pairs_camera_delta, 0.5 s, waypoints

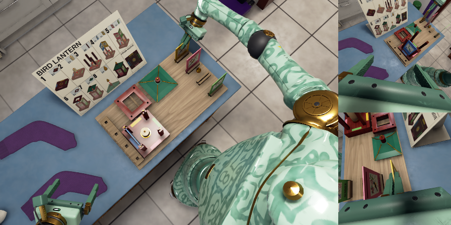R 61 -308 1038, -43 57 71, -68 -71 16, 2. L -283 225 688, 7 -44 89, 99 12 -3, 110. Base. Camera 1938, 0 -22 -98

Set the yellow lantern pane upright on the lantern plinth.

R: position x=-3 y=-4 z=-35 rotation rx=+0.1 ry=+0.0 rz=+0.0 grip=-2 | base forward=+0 left=+0 turn_left=+0.0
